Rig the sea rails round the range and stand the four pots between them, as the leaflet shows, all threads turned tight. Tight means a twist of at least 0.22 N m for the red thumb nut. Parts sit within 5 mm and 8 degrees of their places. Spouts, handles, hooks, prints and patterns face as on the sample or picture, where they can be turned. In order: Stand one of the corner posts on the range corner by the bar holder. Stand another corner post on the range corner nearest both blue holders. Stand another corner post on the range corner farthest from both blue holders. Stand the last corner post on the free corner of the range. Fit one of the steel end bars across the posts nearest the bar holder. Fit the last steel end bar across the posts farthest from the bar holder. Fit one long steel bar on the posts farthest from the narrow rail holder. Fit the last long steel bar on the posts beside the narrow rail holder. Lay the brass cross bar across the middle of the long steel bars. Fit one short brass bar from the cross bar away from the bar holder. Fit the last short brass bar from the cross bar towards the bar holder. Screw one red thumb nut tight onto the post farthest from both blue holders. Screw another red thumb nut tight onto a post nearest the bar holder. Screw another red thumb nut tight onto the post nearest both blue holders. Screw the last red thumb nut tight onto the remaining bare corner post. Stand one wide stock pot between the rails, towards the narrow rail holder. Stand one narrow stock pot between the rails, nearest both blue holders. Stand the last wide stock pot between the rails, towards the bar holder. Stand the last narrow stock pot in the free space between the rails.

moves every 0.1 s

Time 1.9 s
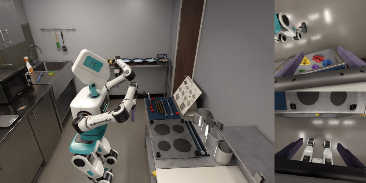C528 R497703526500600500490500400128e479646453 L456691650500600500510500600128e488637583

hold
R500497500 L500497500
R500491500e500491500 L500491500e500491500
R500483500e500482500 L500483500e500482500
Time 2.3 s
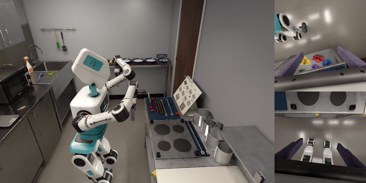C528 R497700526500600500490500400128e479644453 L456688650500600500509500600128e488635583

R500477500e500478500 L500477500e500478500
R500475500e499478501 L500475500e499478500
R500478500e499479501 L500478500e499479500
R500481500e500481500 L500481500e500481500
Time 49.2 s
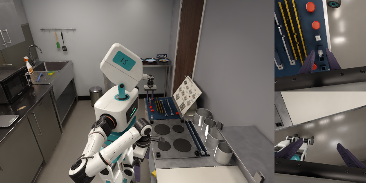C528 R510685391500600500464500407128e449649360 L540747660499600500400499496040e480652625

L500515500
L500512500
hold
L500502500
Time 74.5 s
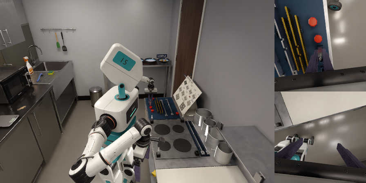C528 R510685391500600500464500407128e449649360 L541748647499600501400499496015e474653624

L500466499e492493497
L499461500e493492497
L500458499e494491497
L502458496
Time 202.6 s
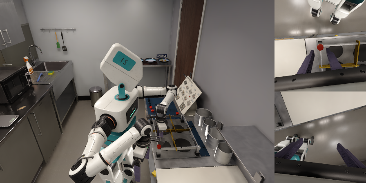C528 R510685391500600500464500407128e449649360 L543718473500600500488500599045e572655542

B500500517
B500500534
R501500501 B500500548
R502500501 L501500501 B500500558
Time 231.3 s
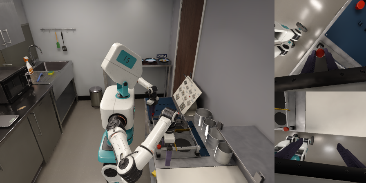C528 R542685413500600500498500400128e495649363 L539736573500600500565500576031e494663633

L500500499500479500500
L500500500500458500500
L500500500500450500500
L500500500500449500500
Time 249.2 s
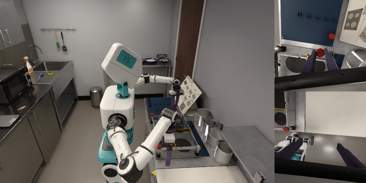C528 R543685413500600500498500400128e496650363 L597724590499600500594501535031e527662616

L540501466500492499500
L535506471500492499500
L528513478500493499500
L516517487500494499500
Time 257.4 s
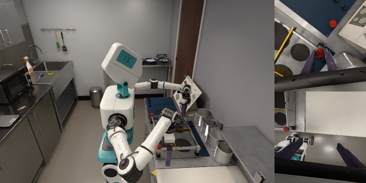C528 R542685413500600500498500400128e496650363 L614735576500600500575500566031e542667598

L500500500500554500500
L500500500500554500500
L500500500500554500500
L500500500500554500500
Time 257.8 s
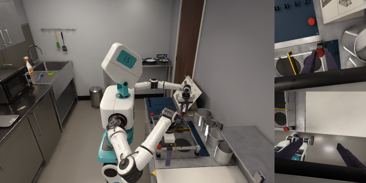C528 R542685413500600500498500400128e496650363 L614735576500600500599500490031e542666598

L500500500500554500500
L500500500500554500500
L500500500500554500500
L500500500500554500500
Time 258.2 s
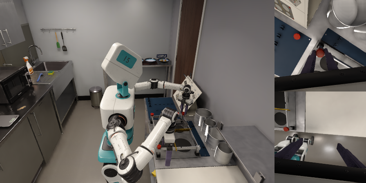C528 R542685413500600500498500400128e496650363 L614735576500600500559500420031e542666598

L500500500500554500500
L500500500500554500500e501494500
L500500500500554500500
L500500500500554500500
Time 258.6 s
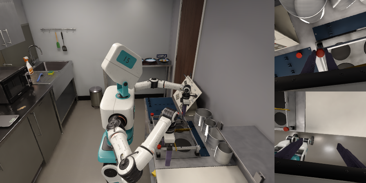C528 R542685413500600500498500400128e496650363 L614735576500600500481500402031e542665598

L500500500500554500500
L500500500500554500500
L500500500500554500500
L500500499500554500500
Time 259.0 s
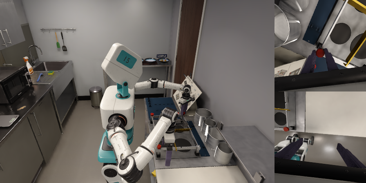C528 R543685413500600500498500400128e496650363 L614735576500600500415500448031e542665598

L500500499500555500500
L500500499500555500500
L500500499500554500500
L500500499500554500500
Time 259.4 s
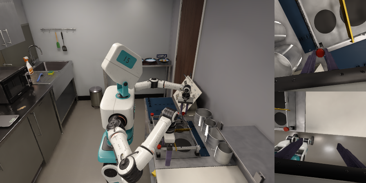C528 R543685413500600500498500400128e496650363 L614735576500600500404500529031e542665598

L500500499500554500500
L500500499500554500500
L500500499500554500500
L500500500500554500500
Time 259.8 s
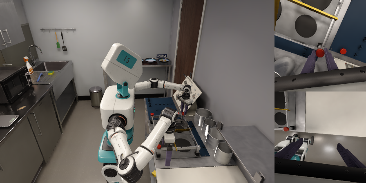C528 R543685413500600500498500400128e496650363 L614735576500600500456500590031e542665598

L500500500500554500500
L500500500500550500510
L500500500500529500500
L500500500500504500500
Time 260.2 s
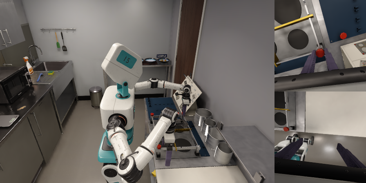C528 R542685413500600500498500400128e496650363 L614736576500600500511500599031e542665598

L500500500500477500500
L500500500500456500500
L500500500500447500500
L500500500500446500500
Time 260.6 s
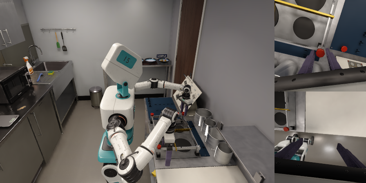C528 R542685413500600500498500400128e496650363 L614736576500600500448500585041e542665598

L500500500500447500500
L500500500500447500500
L499500500500446500500
L499500500500446500500
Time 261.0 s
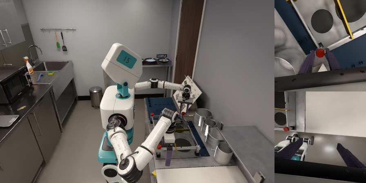C528 R542685413500600500498500400128e496650363 L614735576500600500402500520041e542665598

L500500500500447500500e500496500
L500500500500447500500
L500499500500446499500
L500500500500446499500
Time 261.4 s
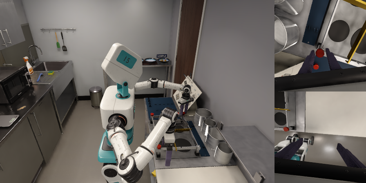C528 R542685413500600500498500400128e496650363 L613735576500600500419500442041e542665598

L500500500500447500500
L500500500500447500500
L500500500500446500500
L500500500500446500500
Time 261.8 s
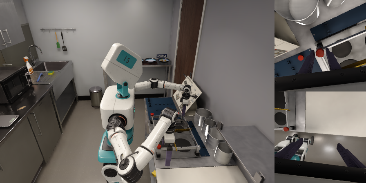C528 R542685413500600500498500400128e496650363 L613735576500600500488500401041e542665598

L501500500500447500500
L500500500500447500500
L500500500500447500500
L500500500500447499500
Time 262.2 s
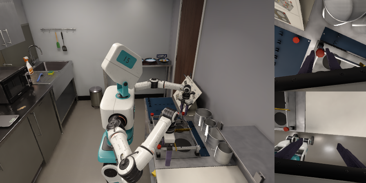C528 R542685413500600500498500400128e496650363 L614735576500600500556500417041e542665598

L500500500500446500500
L500500500500446500500
L500501500500447500500
L500501500500447500500
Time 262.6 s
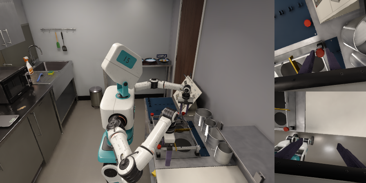C528 R542685413500600500498500400128e496650363 L614736576500600500600500494041e542666598

L500500500500446500500
L500499500500446500500
L500500500500447500500
L500500500500450500460
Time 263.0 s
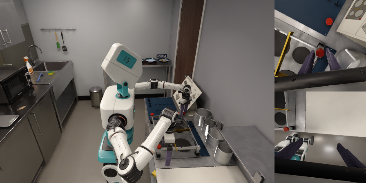C528 R542685413500600500498500400128e496650363 L614736576500600500572500569041e542667598

L500500500500468500500
L500500500500487500500
L500500500500496500500
hold
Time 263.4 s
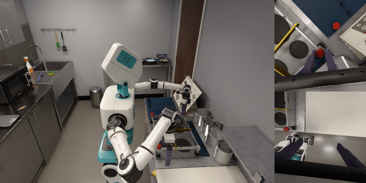C528 R542685413500600500498500400128e496650363 L614735576500600500556500583031e542667598

hold
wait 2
L500500500500523500500
L500500500500546500500
L500500500500554500500
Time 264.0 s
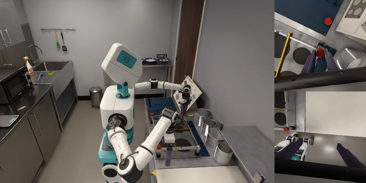C528 R542685413500600500498500400128e496650363 L614735576500600500587500550031e542667598

L500500500500554500500
L500500500500554500500
L500500500500554500500
L500500500500554500500
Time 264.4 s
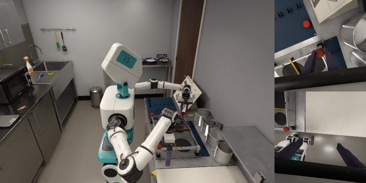C528 R542685413500600500498500400128e496650363 L614736576500600500595500470031e542667598

L500500500501554500500
L500500500501554500500
L500500500500554500500
L500500500500554500500
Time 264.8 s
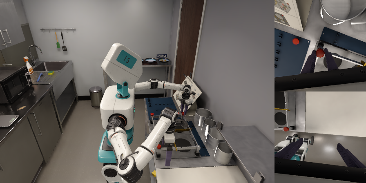C528 R542685413500600500498500400128e496650363 L614736576500600500542500409031e542666598

L500500500501555500500e502494499
L500500500501555500500
L500500500500554500500
L500500500500554500500
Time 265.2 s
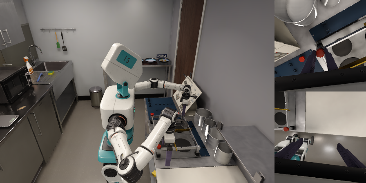C528 R543685413500600500498500400128e496650363 L614736576500600500461500408031e542665598

L500500500501554500500
L500500500500554500500
L500500500500554500500
L500500500500554500500
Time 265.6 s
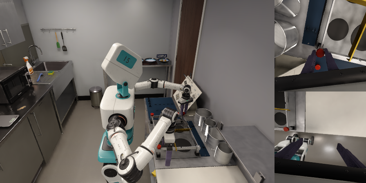C528 R543685413500600500498500400128e496650363 L614736576500600500406500467031e542665598

L500500500500554500500
L500500499500554500500
L500500499500555500500
L500500500500555500500
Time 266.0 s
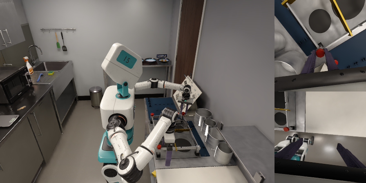C528 R543685413500600500498500400128e496650363 L614736576500600500412500548031e542665598

L500500500500554500500
L500500500500554500500
L500500499500554500500
L500500499500555500500
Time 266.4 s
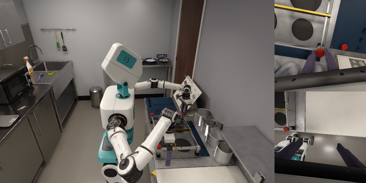C528 R542685413500600500498500400128e496650363 L614736576500600500474500597031e542665598

L500500500500552500510
L500500500500532500500
L500500500500507500500
L500500500500480500500
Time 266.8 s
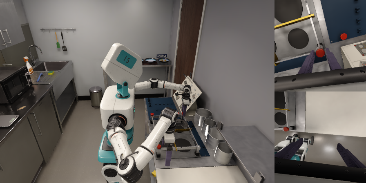C528 R542685413500600500498500400128e496650363 L614736576500600500504500600041e542665598

L500500500500458500500
L500500500500450500500
L500500500500448500500
L500500500500448500500
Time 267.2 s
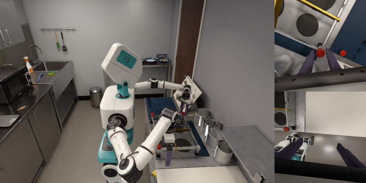C528 R542685413500600500498500400128e496650363 L614736576500600500433500574041e542665598

L499500500500448500500
L499500500500448500500
L500500500500448500500
L500501500500448500500e500497500
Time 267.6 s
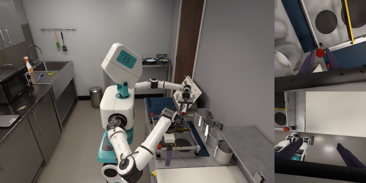C528 R542685413500600500498500400128e496650363 L614736576500600500401500514041e542666598

L500501500500447500500
L500499500500447499500
L500499500500448499500
L500500501500448500500
